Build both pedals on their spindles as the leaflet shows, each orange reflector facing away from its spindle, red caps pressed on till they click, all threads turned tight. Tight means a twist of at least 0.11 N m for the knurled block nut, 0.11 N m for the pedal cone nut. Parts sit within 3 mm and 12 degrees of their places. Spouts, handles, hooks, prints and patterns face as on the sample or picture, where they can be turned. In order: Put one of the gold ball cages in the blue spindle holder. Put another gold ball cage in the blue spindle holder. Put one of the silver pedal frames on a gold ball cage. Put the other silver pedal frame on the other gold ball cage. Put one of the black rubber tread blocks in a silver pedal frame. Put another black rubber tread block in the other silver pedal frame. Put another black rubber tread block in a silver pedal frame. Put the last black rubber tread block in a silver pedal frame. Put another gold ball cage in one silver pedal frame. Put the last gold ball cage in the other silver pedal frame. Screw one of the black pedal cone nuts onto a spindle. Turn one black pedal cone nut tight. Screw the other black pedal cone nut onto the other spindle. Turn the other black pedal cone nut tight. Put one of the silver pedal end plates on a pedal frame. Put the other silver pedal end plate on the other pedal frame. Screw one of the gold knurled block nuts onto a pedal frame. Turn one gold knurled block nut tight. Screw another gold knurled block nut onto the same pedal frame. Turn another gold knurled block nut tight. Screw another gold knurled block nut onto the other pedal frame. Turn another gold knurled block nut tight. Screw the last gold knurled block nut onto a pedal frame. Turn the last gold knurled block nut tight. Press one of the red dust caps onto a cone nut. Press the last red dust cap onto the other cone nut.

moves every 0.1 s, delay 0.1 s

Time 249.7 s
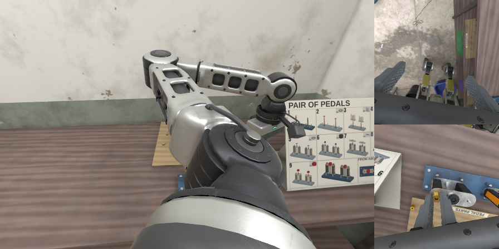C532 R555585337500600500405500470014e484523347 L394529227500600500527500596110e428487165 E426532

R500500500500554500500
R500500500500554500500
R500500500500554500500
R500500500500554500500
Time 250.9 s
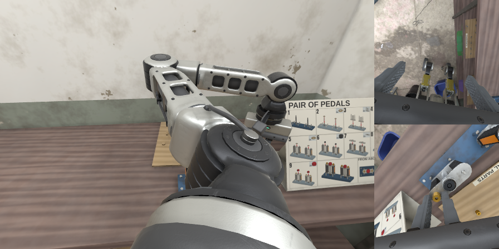C532 R555584337500600500406500535020e484524347 L394529227500600500527500596110e428487165 E426532

R500500500500446500500
R500500500500446500500
R500500500500446500500
R500500500500446500500
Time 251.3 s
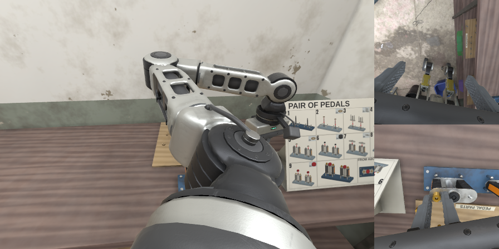C532 R555585337500600500411500455020e484523347 L393530227500600500527500596110e428487165 E426532

R500500500500446500500
R500500500500446500500
R500500500500446500500
R500500500500446500500
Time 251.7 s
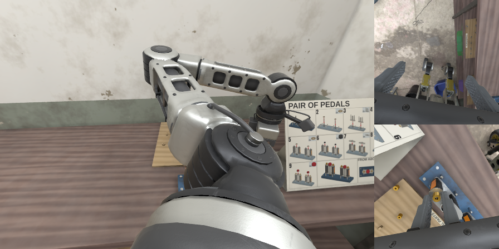C532 R555585337500600500472500404020e484520346 L393530227500600500527500596110e428487165 E426532

R500500500501446500500
R500500500501446500500
R500500500500446500500e500494498
R500500500500446499500
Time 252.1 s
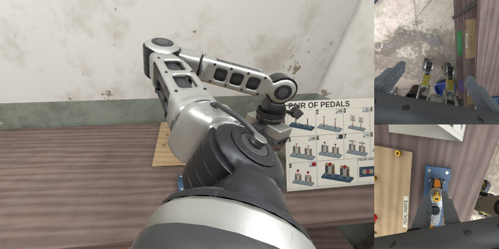C532 R555585337500600500560500420020e485515345 L393530227500600500527500596110e428487165 E426531

R500500500500446500500
R500500500500446500500
R500500500500446500500
R500500500500446500500e501493498
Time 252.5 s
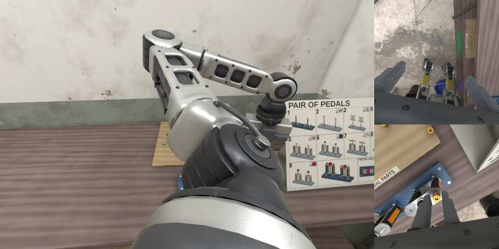C532 R555585337500600500600500490020e485511344 L394529227500600500527500596110e428487165 E426532

R500500500500446500500
R500500500500446500500
R500500500500446500500
R500500500500446500500
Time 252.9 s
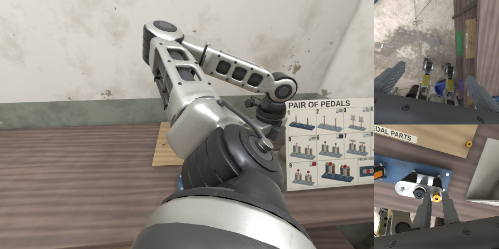C532 R555584337500600500581500559020e486508343 L394529227500600500527500596110e428487165 E426532

R500500500500450500500
R500500500500469500500
R500500500500489500500
hold
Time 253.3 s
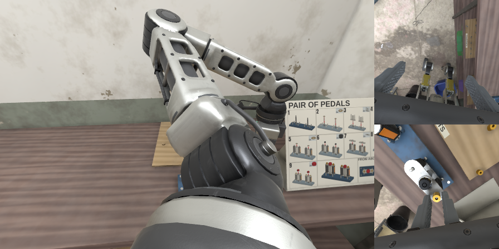C532 R555585337500600500535500594020e488504342 L394529227500600500527500596110e428487165 E426532

R500500500500500500488
hold
hold
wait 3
R500500500500523500500
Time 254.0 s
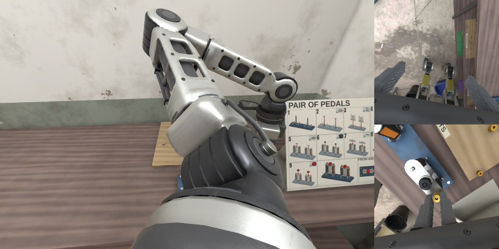C532 R555585337500600500535500594014e488503341 L394529227500600500527500596110e428487165 E426532

R500500500500546500500e495513505
R500500500500554500500
R500500500500554500500
R500500500500554500500
